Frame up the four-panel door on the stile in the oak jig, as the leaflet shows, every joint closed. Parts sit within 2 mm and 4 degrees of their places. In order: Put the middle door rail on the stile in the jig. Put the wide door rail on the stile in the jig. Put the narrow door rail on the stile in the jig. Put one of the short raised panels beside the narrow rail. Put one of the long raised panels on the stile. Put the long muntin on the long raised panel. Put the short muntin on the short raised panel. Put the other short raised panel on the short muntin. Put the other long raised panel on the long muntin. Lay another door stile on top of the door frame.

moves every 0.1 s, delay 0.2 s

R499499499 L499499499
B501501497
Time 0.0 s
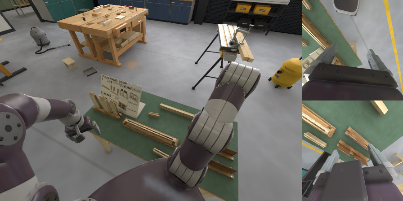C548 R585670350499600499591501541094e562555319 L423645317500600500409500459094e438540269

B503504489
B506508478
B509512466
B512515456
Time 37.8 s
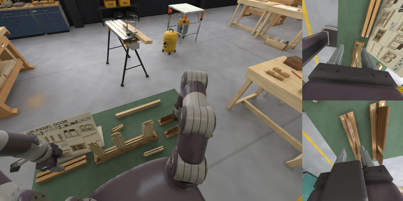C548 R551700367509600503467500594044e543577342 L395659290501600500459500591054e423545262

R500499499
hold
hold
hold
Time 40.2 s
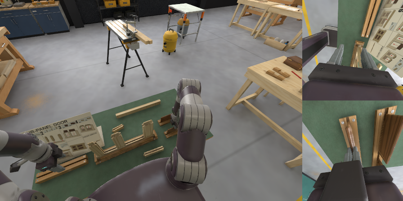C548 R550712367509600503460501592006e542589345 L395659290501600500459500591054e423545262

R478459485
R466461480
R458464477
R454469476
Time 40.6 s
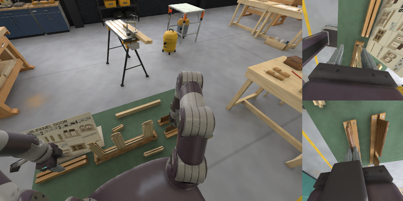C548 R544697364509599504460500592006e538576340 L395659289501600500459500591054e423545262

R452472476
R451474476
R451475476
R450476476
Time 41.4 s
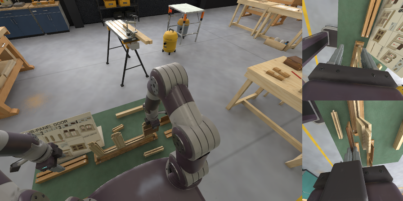C548 R505674346510599504460500592006e515555318 L395659290501600500459500591054e423545262

R449477477
R448478477
R449478478499500502500
R449477479
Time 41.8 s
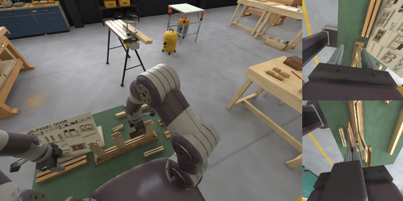C548 R484665337510599504460500592006e507550308 L395659290501600500459500591054e423545262

R449477479
R449477479
R449477479
R452478480
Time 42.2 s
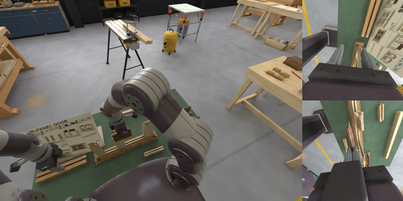C548 R463656328509599504460500591006e500548301 L395659290501600500459500591054e423545262

R456480482
R464483486
R472487489e485501497 Le500501500
R485492493
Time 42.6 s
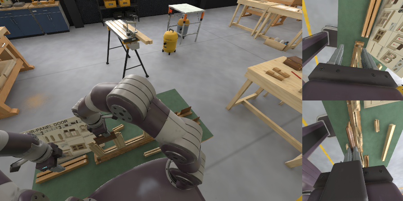C548 R442646320509600504460500591006e491551296 L395659290501600500459500591054e424545263

hold
hold
R502499500
hold
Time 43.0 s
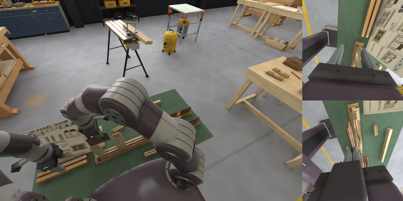C548 R438646319508600504460500591006e488551296 L395660290501600500459500591054e424546262

hold
hold
R503499500
hold
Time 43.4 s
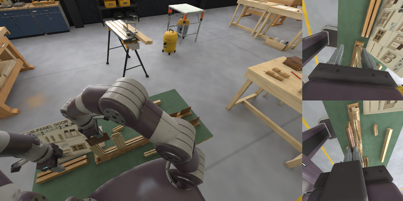C548 R438646319508600504460500591006e488551296 L395660290501600500459500591054e424546262

R502499499
hold
hold
R498501510
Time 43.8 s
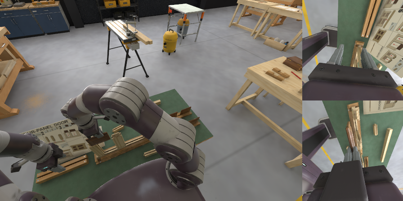C548 R438646319508600504460500591006e488551296 L395660290501600500459500591054e423546262

R496504520
R496508521
R497511516
R498513509
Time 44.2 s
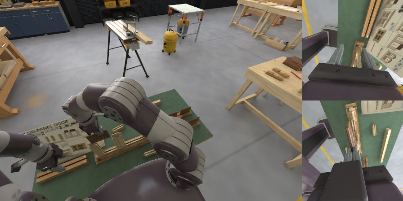C548 R437647324509600503460501591006e487553298 L395660290501600500459500591054e424546263

R500513502
R502513499
R502513499
R502513500
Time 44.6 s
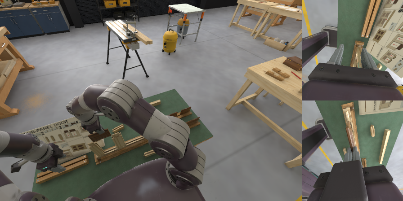C548 R436654327508600504460500591006e483557301 L395660290501600500459500591054e424546262

R501513500
R501513499
R501512499
R502507499
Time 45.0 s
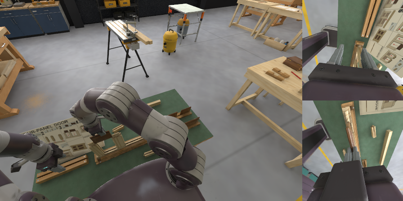C548 R436659327509600504460500591006e482560302 L395660290501600500459500591054e424546262

hold
hold
R501513499
R501527499
